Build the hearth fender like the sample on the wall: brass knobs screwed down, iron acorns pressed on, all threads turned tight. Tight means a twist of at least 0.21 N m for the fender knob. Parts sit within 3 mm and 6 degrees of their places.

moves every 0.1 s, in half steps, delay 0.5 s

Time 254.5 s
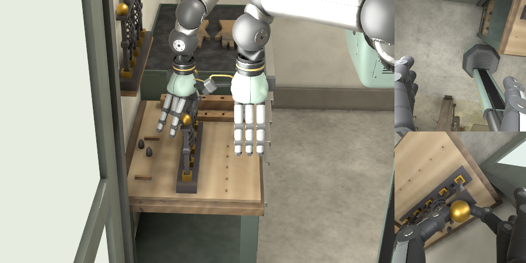C532 R489738636500600500429500429023t500478644i523582643m500519646r477583644e529640694 L527696552500600500503500600126t500576645i523426647m500426647r477426647e583611506

hold
hold
hold
R503492503
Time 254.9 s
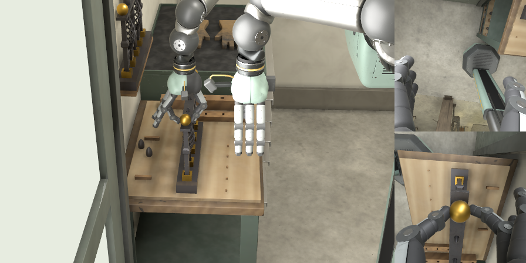C532 R489738636500600500400500496023t500478644i523582643m500519646r477583644e529642695 L526696552500600500503500600126t500576645i523426647m500426647r477426647e583611506

R503490503
hold
hold
hold
R505492502500498500500t500516494m500477490r500503498
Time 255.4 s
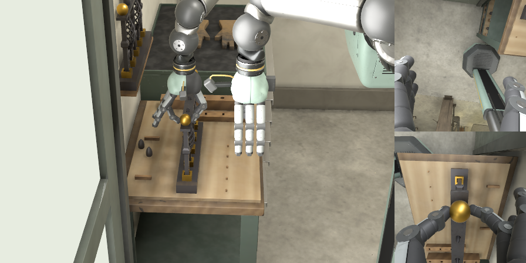C532 R489738636500600500400500497023t500478644i523582643m500519646r477583644e529643694 L527696552500600500503500600126t500576645i523426647m500426647r477426647e583611506

R505490502500496500500t500499500m500499500r500501500
R503492501500494500500m500501500
R503494501500488500500
R503498503500448500500t500500499
R504500505500406500500t500499500i500501499m500501500e503476488
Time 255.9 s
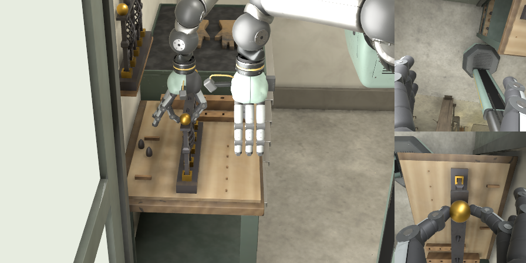C532 R489738637500600500400500497023t500478644i523582643m500519646r477583644e529642694 L526696552500600500503500600126t500576645i523426647m500426647r477426647e583611506

R503500503500388500500t500495500i500505497m500505500r500504497
R503500503500384500500t500495500m500505500
R505500502500382500500r500503499e506470480
R503498503502380499500t500499500i500509494r500510494
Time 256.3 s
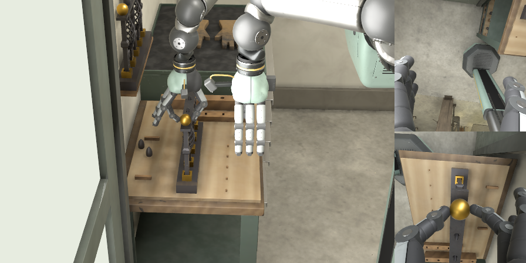C532 R489737636500600500400500491027t500476644i523582643m500521646r477583644e529641694 L527696552500600500503500600126t500576645i523426647m500426647r477426647e583611506

R504498505502382499500i500512492r500512492
R506498504499382498500i500512491r500511492e509470481
R504498505499382498500i500508494r500508494
R502498504500382500500i500505496r500505495
